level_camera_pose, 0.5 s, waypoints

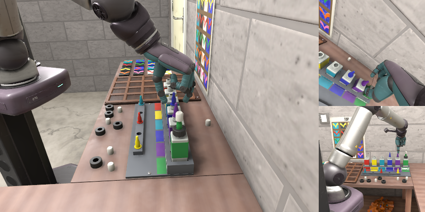R 29 220 451, 0 100 0, 100 0 4, 21, tips 15 21 124, 15 71 125, 7 43 67, -10 40 59, -22 39 54. Base. Camera 370, -2 47 88, 100 4 0
R507555363500600500600500504021t500500500i500500500m500500500r500500500l500500500 B500500500

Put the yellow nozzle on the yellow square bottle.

R489563362500600500600500504021t500501500m500501508r500500504l501500506
